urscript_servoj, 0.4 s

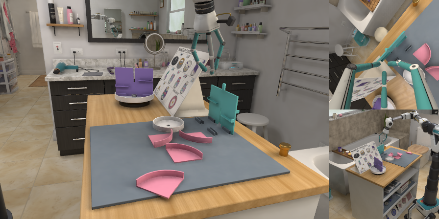R joints 66 111 -78 97 -90 57 43, 369 -683 1091, 33 -18 -93, -53 77 -34, 26, tips 0 -19 200, 17 9 199, -17 10 199. Torso joints 498. Base. Camera -497 -625 1219, 94 11 -32, 13 -99 3
servoj([1.1531, 1.9310, -1.3556, 1.6884, -1.5724, 1.0017, 0.7440])
rq_move(217)
set_thumb([0.000, -0.019, 0.200])
set_index([0.017, 0.009, 0.199])
set_middle([-0.017, 0.010, 0.199])
set_torso([0.498])
set_base([0.000, 0.000, 0.0000])

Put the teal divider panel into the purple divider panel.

servoj([1.2854, 1.9328, -1.6309, 1.3214, -1.0017, 1.0203, 0.2928])
set_thumb([0.000, -0.020, 0.200])
set_base([0.000, 0.000, -0.0005])
